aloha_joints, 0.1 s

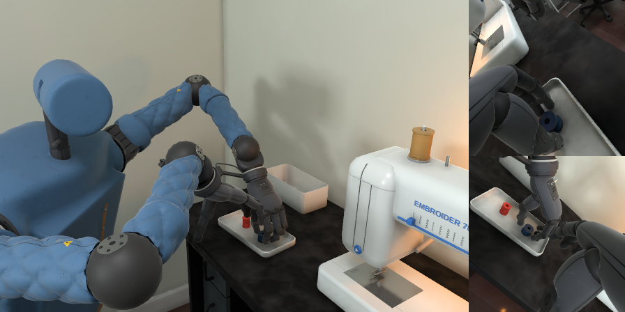R joints 119 14 -84 113 -104 71 -127, 478 85 123, 0 -1 -100, 64 77 -1, 96, tips 17 -26 116, 30 119 116, 6 120 117, -19 119 113. L joints -31 119 40 123 92 -33 12, 537 234 25, 0 0 -100, -70 71 0, 34, tips 17 -22 124, 26 -72 125, 6 -73 125, -14 -67 121. Torso joints 142. Camera 684 -707 628, -21 90 -38, 97 23 -1
[-0.542, 2.083, 0.698, 2.152, 1.605, -0.579, 0.207, 0.36, 0.017, -0.022, 0.124, 0.026, -0.072, 0.125, 0.006, -0.073, 0.125, -0.014, -0.067, 0.121, 2.084, 0.252, -1.460, 1.973, -1.823, 1.231, -2.214, 1.00, 0.017, -0.026, 0.116, 0.030, 0.119, 0.116, 0.006, 0.120, 0.117, -0.019, 0.119, 0.113, 0.142]

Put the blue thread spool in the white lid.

[-0.499, 2.077, 0.716, 2.153, 1.667, -0.623, 0.179, 0.44, 0.017, -0.017, 0.124, 0.026, -0.076, 0.125, 0.006, -0.077, 0.125, -0.015, -0.076, 0.121, 2.084, 0.252, -1.460, 1.973, -1.823, 1.231, -2.214, 1.00, 0.017, -0.026, 0.116, 0.031, 0.119, 0.116, 0.006, 0.120, 0.116, -0.019, 0.118, 0.114, 0.142]
